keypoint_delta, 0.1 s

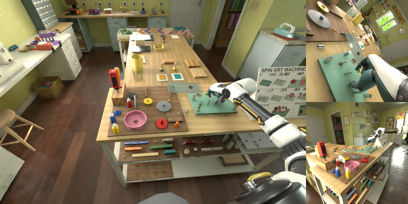R 361 529 595, 14 96 24, -53 -13 84, 20, tips 15 22 125, 16 70 126, 6 44 74, -10 40 66, -22 39 59. Base. Head -23 42. Camera 617, 0 69 73, 100 0 0

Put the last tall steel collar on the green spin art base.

R475505483503493529501493513t500502499i500495499m500500499l500500499 B500500500
